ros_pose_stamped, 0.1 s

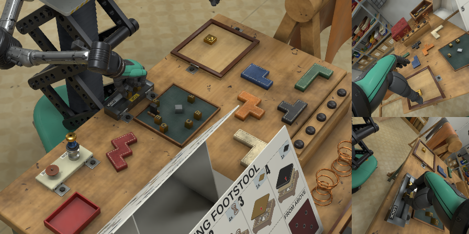R 446 -313 47, 2 0 -100, 10 100 1, 3, tips 15 33 124, 17 57 126, 7 45 63, -10 42 56, -22 42 51. L 495 -47 240, 0 0 -100, -100 0 0, 96, tips 15 12 123, 21 -106 124, 4 -106 125, -13 -107 122, -28 -104 102. Camera 1206 -1244 1175, -38 59 -72, 83 56 2
right_pose: {position: {x: 0.4457, y: -0.3131, z: 0.0472}, orientation: {x: 0.049, y: 0.999, z: 0.002, w: 0.008}}
right_gripper: {position: 0.0030}
right_thumb: {thumb_x: 0.0154, thumb_y: 0.0332, thumb_z: 0.1242}
right_index: {index_x: 0.0166, index_y: 0.0573, index_z: 0.1256}
right_middle: {middle_x: 0.0066, middle_y: 0.0450, middle_z: 0.0633}
right_ring: {ring_x: -0.0098, ring_y: 0.0421, ring_z: 0.0560}
right_little: {little_x: -0.0219, little_y: 0.0415, little_z: 0.0513}
left_pose: {position: {x: 0.4949, y: -0.0473, z: 0.2396}, orientation: {x: 0.707, y: -0.707, z: 0.000, w: 0.000}}
left_gripper: {position: 0.0960}
left_thumb: {thumb_x: 0.0151, thumb_y: 0.0120, thumb_z: 0.1231}
left_index: {index_x: 0.0211, index_y: -0.1057, index_z: 0.1242}
left_middle: {middle_x: 0.0040, middle_y: -0.1062, middle_z: 0.1253}
left_ring: {ring_x: -0.0125, ring_y: -0.1069, ring_z: 0.1216}
left_little: {little_x: -0.0281, little_y: -0.1044, little_z: 0.1022}

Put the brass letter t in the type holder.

right_pose: {position: {x: 0.4459, y: -0.3132, z: 0.0438}, orientation: {x: 0.049, y: 0.999, z: 0.002, w: 0.008}}
right_gripper: {position: 0.0000}
right_thumb: {thumb_x: 0.0165, thumb_y: 0.0332, thumb_z: 0.1242}
right_index: {index_x: 0.0166, index_y: 0.0563, index_z: 0.1256}
right_middle: {middle_x: 0.0066, middle_y: 0.0444, middle_z: 0.0635}
right_ring: {ring_x: -0.0098, ring_y: 0.0423, ring_z: 0.0556}
right_little: {little_x: -0.0216, little_y: 0.0416, little_z: 0.0515}
